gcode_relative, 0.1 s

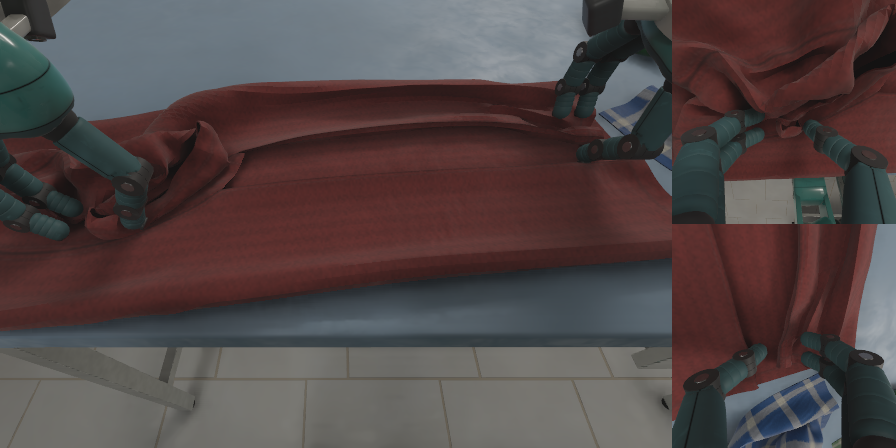R 444 -242 829, 25 1 -97, 97 0 25, 35, tips 0 -26 146, 12 25 146, -12 25 146. L 341 193 826, -1 0 -100, -1 -100 0, 40, tips 0 29 145, 12 -28 146, -12 -28 146. Base. Head 0 54. Camera 181 0 1035, 58 0 -81, 0 -100 0

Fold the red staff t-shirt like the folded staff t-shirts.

T1 G91 G1 X0.0 Y0.0 Z0.0 A0.0 B0.0 C0.0 S27.9
T1 M100 (thumb) 0.0 4.7 -1.0
T1 M100 (index) 0.0 -3.2 -0.5
T1 M100 (middle) 0.0 -3.0 -0.7
T2 G91 G1 X0.0 Y0.0 Z0.0 A0.0 B0.0 C0.0 S31.6
T2 M100 (thumb) 0.0 -5.6 -1.5
T2 M100 (index) 0.0 5.1 -1.3
T2 M100 (middle) 0.0 4.1 -1.0
